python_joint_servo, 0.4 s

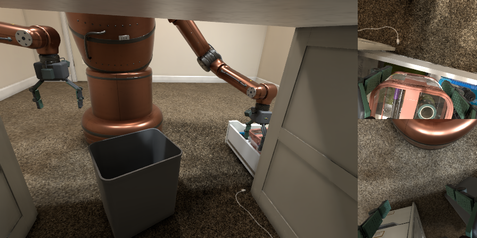R joints 60 68 -66 136 -126 82 -98, 400 -200 365, -1 0 -100, 0 100 0, 138. L joints 13 40 19 77 47 -75 68, 465 672 180, 8 -6 -100, -100 3 -8, 132. Torso joints 14. Camera 1183 144 660, -89 17 -41, 17 98 5
right.servo_j([1.052, 1.194, -1.144, 2.372, -2.204, 1.431, -1.705])
right.gripper.move(0.138)
left.servo_j([0.225, 0.705, 0.335, 1.351, 0.821, -1.305, 1.185])
left.gripper.move(0.132)
torso.move(0.014)

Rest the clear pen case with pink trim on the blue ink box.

left.servo_j([0.066, 0.658, 0.388, 1.471, 0.819, -1.302, 1.185])
left.gripper.move(0.123)
